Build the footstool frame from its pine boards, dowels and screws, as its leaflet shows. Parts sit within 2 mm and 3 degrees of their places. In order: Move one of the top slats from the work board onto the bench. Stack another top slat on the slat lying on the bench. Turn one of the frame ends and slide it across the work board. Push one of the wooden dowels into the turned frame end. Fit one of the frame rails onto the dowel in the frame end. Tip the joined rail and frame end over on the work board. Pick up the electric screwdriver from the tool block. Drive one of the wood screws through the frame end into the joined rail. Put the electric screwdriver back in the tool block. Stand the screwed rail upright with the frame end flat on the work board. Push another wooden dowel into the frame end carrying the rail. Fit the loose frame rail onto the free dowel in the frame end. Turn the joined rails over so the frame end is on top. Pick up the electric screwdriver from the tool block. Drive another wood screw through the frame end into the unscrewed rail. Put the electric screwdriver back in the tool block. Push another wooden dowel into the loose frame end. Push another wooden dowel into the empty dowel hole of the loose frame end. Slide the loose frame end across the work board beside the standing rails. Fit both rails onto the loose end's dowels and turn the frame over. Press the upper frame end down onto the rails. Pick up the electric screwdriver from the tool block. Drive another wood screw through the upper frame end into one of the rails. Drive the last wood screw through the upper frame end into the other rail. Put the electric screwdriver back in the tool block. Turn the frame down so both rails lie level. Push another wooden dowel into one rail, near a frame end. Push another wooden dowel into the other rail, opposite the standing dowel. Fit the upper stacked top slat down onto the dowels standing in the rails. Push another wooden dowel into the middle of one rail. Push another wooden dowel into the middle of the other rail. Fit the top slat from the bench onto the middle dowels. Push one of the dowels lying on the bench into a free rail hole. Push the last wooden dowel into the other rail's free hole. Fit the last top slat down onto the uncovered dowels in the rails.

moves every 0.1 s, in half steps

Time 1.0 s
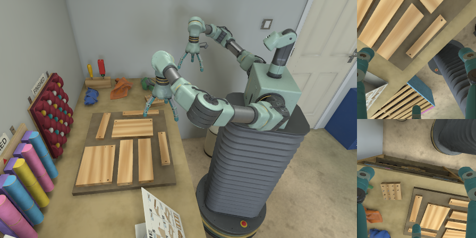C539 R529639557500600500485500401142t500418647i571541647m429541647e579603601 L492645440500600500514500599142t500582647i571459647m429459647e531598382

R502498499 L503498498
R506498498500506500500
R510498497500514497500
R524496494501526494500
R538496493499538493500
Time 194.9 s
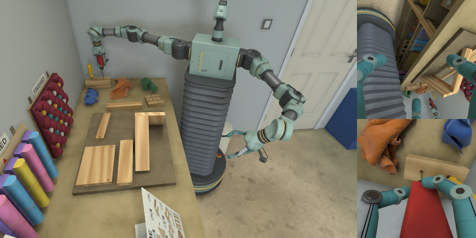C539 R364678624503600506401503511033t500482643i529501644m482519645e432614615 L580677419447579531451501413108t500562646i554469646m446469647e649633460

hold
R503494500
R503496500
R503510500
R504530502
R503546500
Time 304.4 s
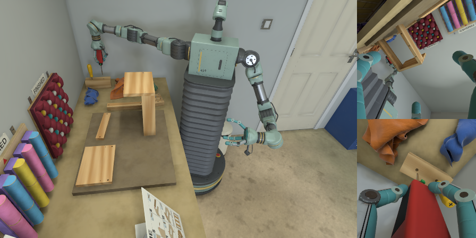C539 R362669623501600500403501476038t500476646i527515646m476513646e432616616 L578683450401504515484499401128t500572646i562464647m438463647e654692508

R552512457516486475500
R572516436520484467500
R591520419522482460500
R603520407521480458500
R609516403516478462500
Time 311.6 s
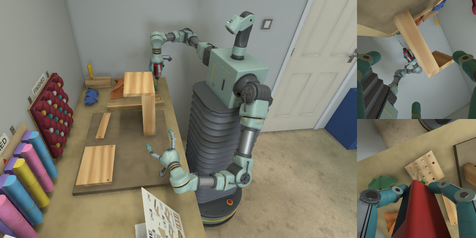C539 R473671582502600501438502422038t500477646i527515646m476514646e523617630 L494683427462504593407499462128t500572646i562464647m438463647e583692392

R489542489498488501500
R499526498498496501500
hold
hold
hold
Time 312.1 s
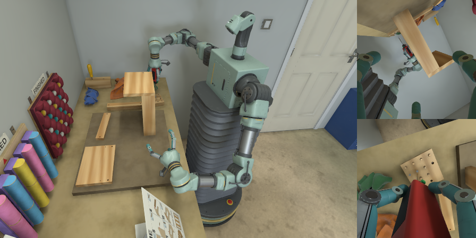C539 R471677581502600500442501418038t500477646i527515646m476514646e521618629 L494683427462504593407499462128t500572646i562464647m438463647e583692392

R499506498
R497518500502500499500t501535478i453476462
R497526500
R500526500
R502520499
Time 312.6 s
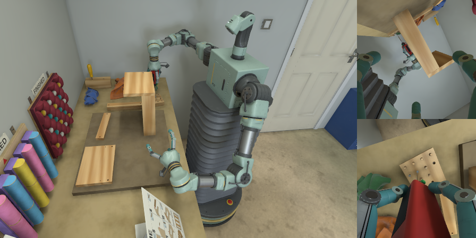C539 R470682581503600501442502418038t500477646i526515646m476514646e519619629 L494683427462504593407499462128t500572646i562464647m438463647e583692392

R504514499
R503510498500500500500
R504510499
hold
hold
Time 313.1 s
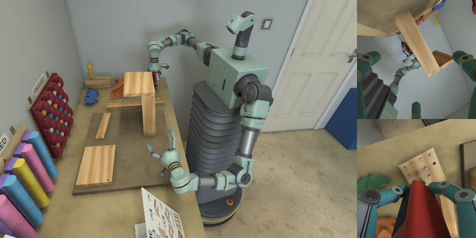C539 R470684581502600501442502418038t500477646i526515646m476514645e519619629 L495683426462503593407499462128t500572646i562464647m438463647e583692392

hold
hold
R503502500
R506494501
R503488500t500537476i455474464m543476465
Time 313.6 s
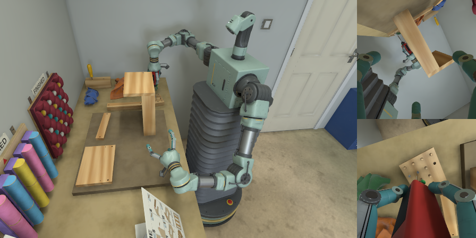C539 R470684581503600501442503418038t500477646i526515646m476514646e519619629 L494683426462503593407499462128t500572646i562464647m438463647e583692392

R504482499
R504476499
R504470499
R504466499
R503464498
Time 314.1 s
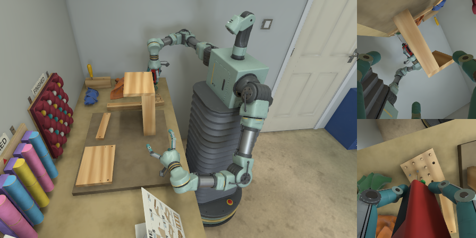C539 R470679581503600501442503418038t500477646i526515646m476513646e520618629 L494683427462503593407499462128t500572646i562464647m438463647e583692392

R503466498
R502468499
R502470499
R503474498
hold
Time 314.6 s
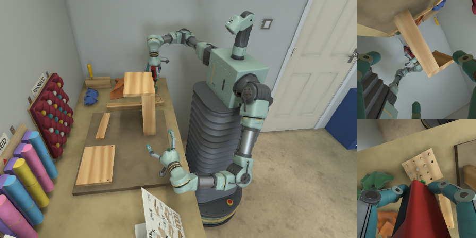C539 R470673581503600501442503418038t500477646i526515646m476513646e520618629 L494683427462504593407499462128t500572646i562464647m438463647e583692392

R503490498
hold
hold
R503506500
R502516499
R502526499
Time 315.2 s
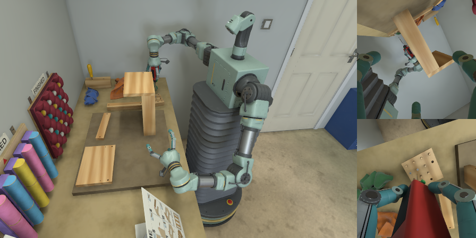C539 R470675581503600501442503418038t500477646i526515646m476513646e520618629 L494683427462504593407499462128t500572646i562464647m438463647e583692392

R502526499
R503528498
R504526499
R504522499
R504518499
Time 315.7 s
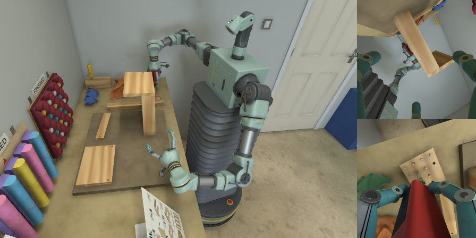C539 R470682581503600501442503418038t500477646i526515646m476513646e519619629 L494683427462504593407499462128t500572646i562464647m438463647e583692392

R502512499
R503510498
R502508499
R504510499
hold
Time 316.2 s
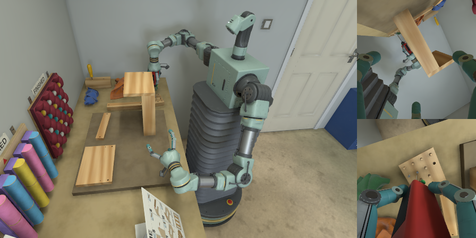C539 R470684581503600501442502418038t500477646i526515646m476513645e519619629 L495683426462503593407499462128t500572646i562464647m438463647e583692392

hold
hold
hold
R504502502
R506494501
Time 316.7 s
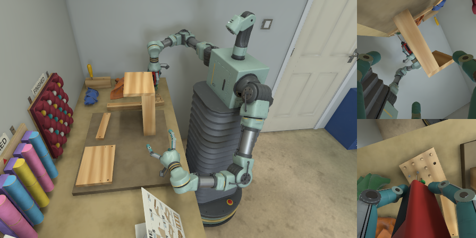C539 R470684581503600501442503418038t500477646i526515646m476513645e519619629 L494683426462503593407499462128t500572646i562464647m438463647e583692392

R503488500
R504482499
R503474500
R504470499
R503466498
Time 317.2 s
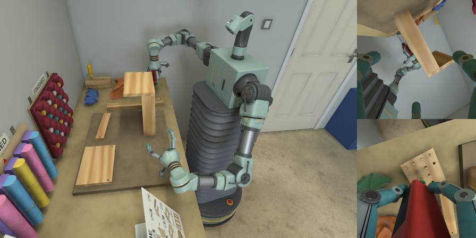C539 R470680581503600501442503418038t500477646i526515646m476513646e520619629 L494683427462504593407499462128t500572646i562464647m438463647e583692392

R503466498
R503466498
R502468499
R502470499
R503474498
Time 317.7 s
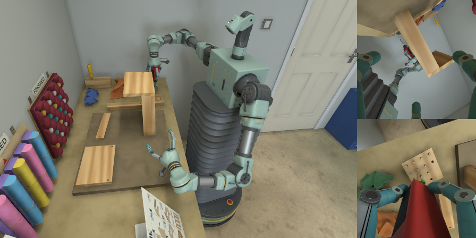C539 R470675581503600501442502418038t500477646i526515646m476513646e520618629 L494683427462504593407499462128t500572646i562464647m438463647e583692392

hold
hold
hold
hold
R502506499i455475464m544478465
R500518497
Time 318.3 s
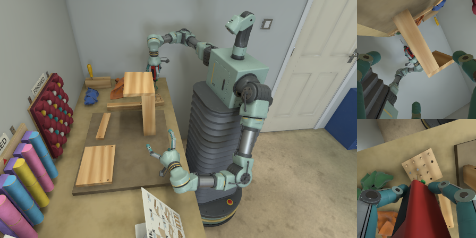C539 R470674581503600501442503418038t500477646i526515646m476513646e519618629 L494683427462504593407499462128t500572646i562464647m438463647e583692392

R500528497
R500530497
R502526499
R503520498
R504516499
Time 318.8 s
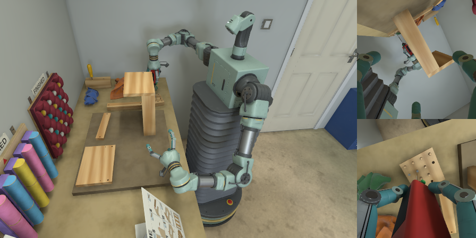C539 R469681581503600501442503418038t500477646i527515646m476513646e519619629 L494683427462504593407499462128t500572646i562464647m438463647e583692392

R504512499
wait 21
Rm543476465
hold
R503496498
R503498498
hold
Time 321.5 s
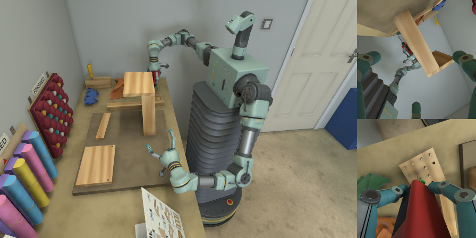C539 R470683581503600501442503418038t500477646i526515646m476513646e519619629 L494683427462504593407499462128t500572646i562464647m438463647e583692392

R503500500
hold
R503500500
hold
R503498498
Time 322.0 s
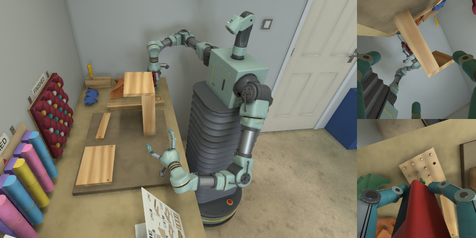C539 R470684581503600501442503418038t500477646i526515646m476513646e519619629 L494683427462504593407499462128t500572646i562464647m438463647e583692392

R503498498
R503500498
hold
hold
R503498500
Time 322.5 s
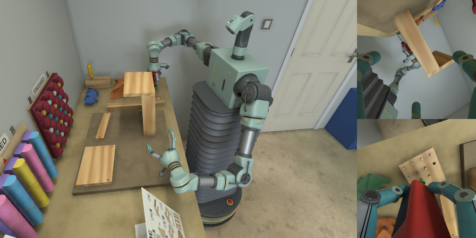C539 R470684581503600501442503418038t500477646i526515646m476513646e519619629 L494683427462503593407499462128t500572646i562464647m438463647e583692392

hold
R502496499
hold
hold
hold
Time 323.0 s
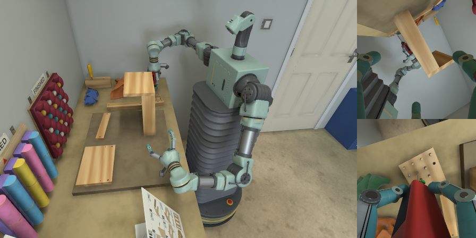C539 R469684581503600501442503418038t500477646i526515646m476513646e519619628 L494683427462504593407499462128t500572646i562464647m438463647e583692392

hold
hold
hold
hold
hold
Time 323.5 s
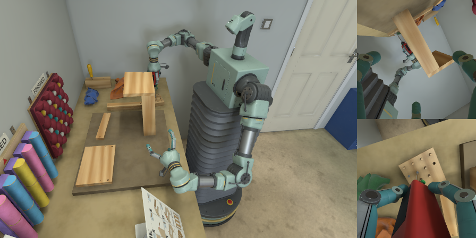C539 R469684581503600501442503418038t500477646i526515646m476513646e519619628 L494683427462504593407499462128t500572646i562464647m438463647e583692392

hold
R503498500
hold
hold
hold
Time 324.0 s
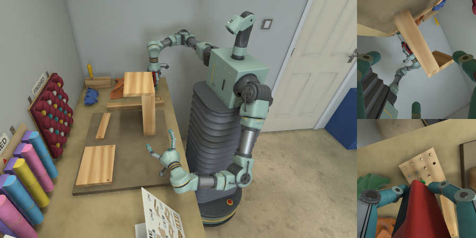C539 R469684581503600501442503418038t500477646i526515646m476513646e519619629 L494683427462503593407499462128t500572646i562464647m438463647e583692392

hold
hold
R503496498
hold
hold
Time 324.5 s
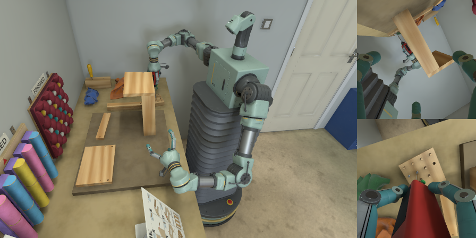C539 R470684581503600501442503418038t500477646i526515646m476513646e519619629 L494683427462504593407499462128t500572646i562464647m438463647e583692392

R503498500
hold
hold
hold
R502494499
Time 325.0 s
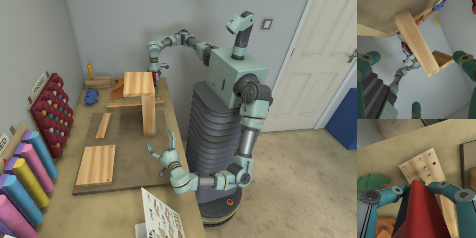C539 R470684581503600501442502418038t500477646i526515646m476513646e519619629 L494683427462503593407499462128t500572646i562464647m438463647e583692392

hold
R502492499
R502490499
R503488498
hold
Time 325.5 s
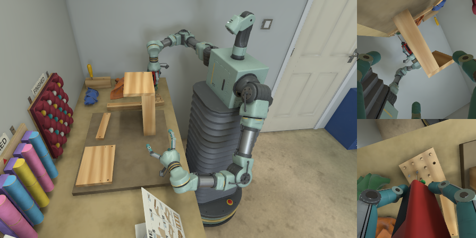C539 R469683581503600501442503418038t500477646i526515646m476513646e519619629 L494683427462504593407499462128t500572646i562464647m438463647e583692392

hold
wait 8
R500494497502500499500
R498494494503500498500
R492494493504500495500
R494496492504500495500
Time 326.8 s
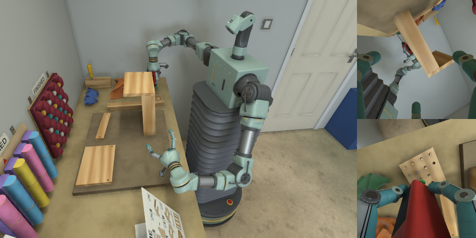C539 R469683580505600502442505418038t500477646i526515646m476513646e517619628 L494683427462504593407499462128t500572646i562464647m438463647e583692392

R496496495
hold
hold
hold
hold
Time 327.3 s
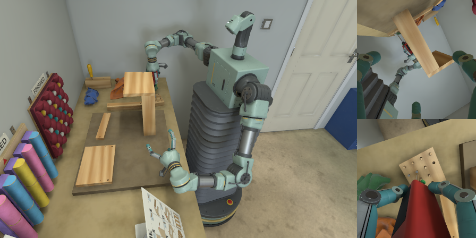C539 R468683580506600503442506418038t500477646i526515646m476513646e515619627 L494683427462504593407499462128t500572646i562464647m438463647e583692392

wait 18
R503494498
hold
hold
hold
hold
hold
hold
R502496499
R502498499
hold
R504498499
R504498499
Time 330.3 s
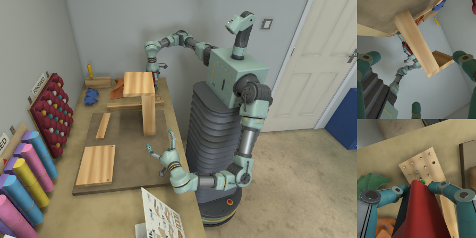C539 R468683580506600503442506418038t500477646i526515646m476513646e515620627 L494683427462504593407499462128t500572646i562464647m438463647e583692392

R504500499
hold
R503498498
R503498498
hold
